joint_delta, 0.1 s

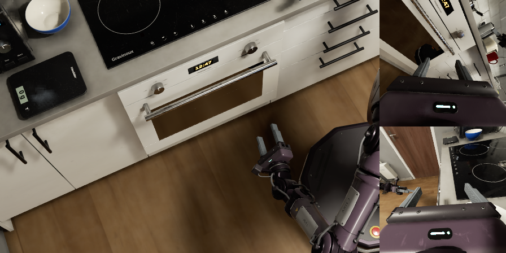R joints -7 129 -40 127 38 21 -85, 457 -263 1022, 61 70 -37, 73 -68 -8, 110. L joints 15 65 -78 102 23 27 -87, 394 132 759, 55 -82 -19, -45 -47 76, 65. Torso joints 686. Camera 230 803 2500, 22 -32 -92, -93 -36 -9

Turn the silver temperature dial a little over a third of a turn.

L491466518512500465570500
